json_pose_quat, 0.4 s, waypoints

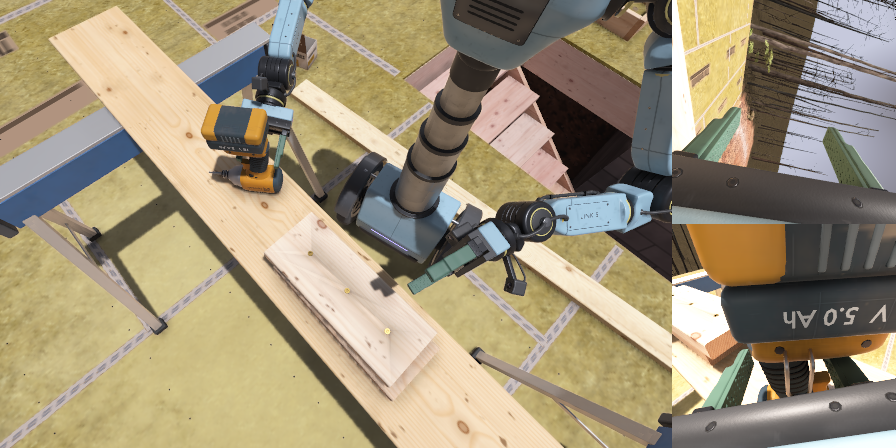R 450 -292 934, 89 39 -25, 44 -88 17, 70. L 532 129 1055, 89 -45 2, 1 6 100, 90. Camera 729 81 1586, -34 -21 -92, -55 84 2
{"right": {"position": [0.450, -0.292, 0.934], "rotation": [0.072, -0.756, -0.233, -0.608], "gripper": 0.070}, "left": {"position": [0.532, 0.129, 1.055], "rotation": [0.618, 0.587, 0.382, 0.356], "gripper": 0.090}}

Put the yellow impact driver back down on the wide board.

{"right": {"position": [0.446, -0.295, 0.934]}}
